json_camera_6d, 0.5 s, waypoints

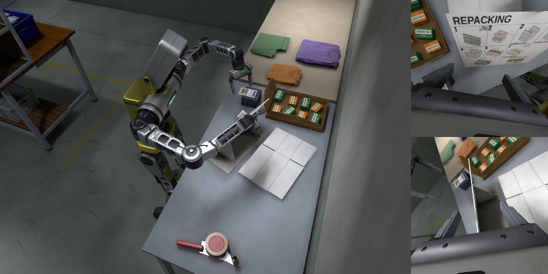R 239 -93 1483, 28 -13 95, 72 68 -12, 89. L 213 -285 1644, 22 81 54, -85 43 -30, 110. Base. Camera 1411, -4 -63 -77
{"right": {"position": [0.239, -0.093, 1.483], "rotation": [0.630, -0.721, -0.288, 0.723, 0.680, -0.121], "gripper": 0.089}, "left": {"position": [0.213, -0.285, 1.644], "rotation": [0.475, 0.389, -0.789, -0.851, 0.430, -0.301], "gripper": 0.110}, "base": [0.000, 0.000, 0.000]}

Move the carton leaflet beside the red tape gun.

{"right": {"position": [0.221, -0.089, 1.497], "rotation": [0.730, -0.644, -0.229, 0.662, 0.749, 0.001], "gripper": 0.089}, "left": {"position": [0.214, -0.285, 1.645], "rotation": [0.475, 0.389, -0.789, -0.851, 0.430, -0.301], "gripper": 0.110}, "base": [0.000, 0.000, 0.000]}
